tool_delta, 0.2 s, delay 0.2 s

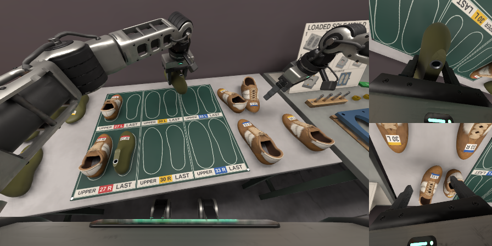R 373 322 401, -11 97 21, -88 1 -47, 96. L -36 321 487, -11 97 22, -91 -1 -41, 57. Base. Head 0 53. Camera 447, 0 79 61, 100 0 0

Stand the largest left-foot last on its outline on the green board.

R500500500500500500500 L500500499500500500490 B504500394
